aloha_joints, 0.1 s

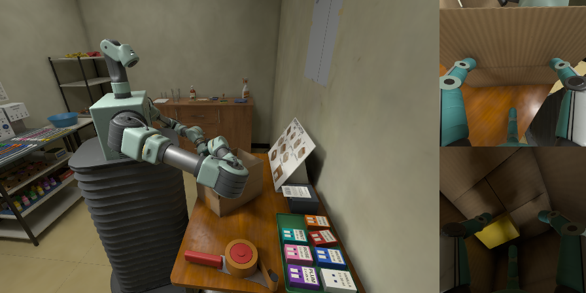R joints 71 38 -93 124 -144 105 4, 373 -142 55, 0 0 -100, -64 -77 0, 86, tips 0 -48 147, 49 28 147, -41 24 147. L joints 33 43 -62 129 -142 50 -74, 382 3 101, 26 -81 -53, -74 -52 43, 135, tips 0 75 147, 66 -38 146, -65 -38 147. Torso joints 349. Base. Camera 182 -881 662, 23 87 -44, 96 -27 -3
[0.577, 0.756, -1.076, 2.253, -2.480, 0.874, -1.296, 0.95, 0.000, 0.075, 0.147, 0.066, -0.038, 0.146, -0.065, -0.038, 0.147, 1.234, 0.662, -1.624, 2.173, -2.517, 1.827, 0.076, 0.60, 0.000, -0.048, 0.147, 0.049, 0.028, 0.147, -0.041, 0.024, 0.147, 0.349, 0.000, 0.000, 0.000]

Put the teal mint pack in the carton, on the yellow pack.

[0.577, 0.757, -1.076, 2.253, -2.480, 0.874, -1.296, 0.95, 0.000, 0.075, 0.147, 0.066, -0.038, 0.147, -0.065, -0.038, 0.146, 1.393, 0.666, -1.545, 2.219, -2.366, 1.938, 0.042, 0.57, 0.000, -0.048, 0.147, 0.043, 0.025, 0.147, -0.041, 0.024, 0.147, 0.349, 0.000, 0.000, 0.000]
